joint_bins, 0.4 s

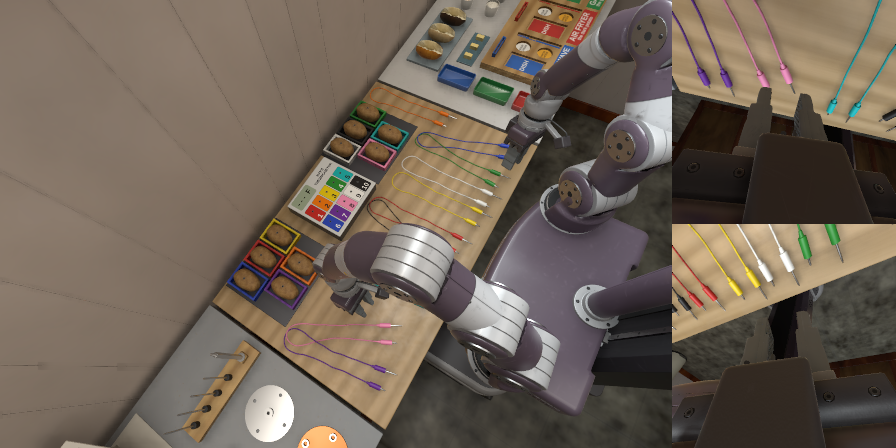R joints 41 1 18 138 14 34 -36, 219 -286 170, -5 23 -97, -31 -93 -20, 26. L joints 6 35 4 114 -8 46 2, 358 241 122, -33 7 -94, 1 -100 -8, 25. Torso joints 766. Base. Camera 247 344 1017, 30 -26 -92, -83 -54 -12

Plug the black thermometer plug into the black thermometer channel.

38 148 134 120 151 127 172 70 182 145 132 122 119 139 105 69 128 128 128 128
